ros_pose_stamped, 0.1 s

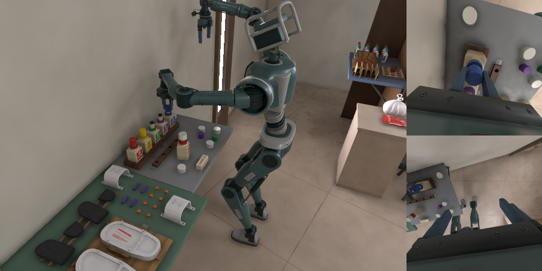R 505 -237 463, 0 0 -100, 0 -100 0, 110. L 569 136 150, 1 -1 -100, -100 0 -1, 33. Base. Camera -225 1368 985, 34 -74 -58, -91 -42 1
right_pose: {position: {x: 0.5052, y: -0.2370, z: 0.4629}, orientation: {x: -1.000, y: 0.000, z: 0.000, w: 0.000}}
right_gripper: {position: 0.1100}
left_pose: {position: {x: 0.5689, y: 0.1358, z: 0.1497}, orientation: {x: 0.705, y: -0.709, z: 0.007, w: 0.003}}
left_gripper: {position: 0.0334}
base: {forward: 0.0000, left: 0.0000, turn_left: 0.000}

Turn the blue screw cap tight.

right_pose: {position: {x: 0.5052, y: -0.2373, z: 0.4628}, orientation: {x: -1.000, y: 0.000, z: 0.000, w: 0.000}}
left_pose: {position: {x: 0.5681, y: 0.1356, z: 0.1497}, orientation: {x: 0.513, y: -0.858, z: 0.006, w: 0.005}}
left_gripper: {position: 0.0000}
base: {forward: 0.0001, left: 0.0000, turn_left: 0.000}
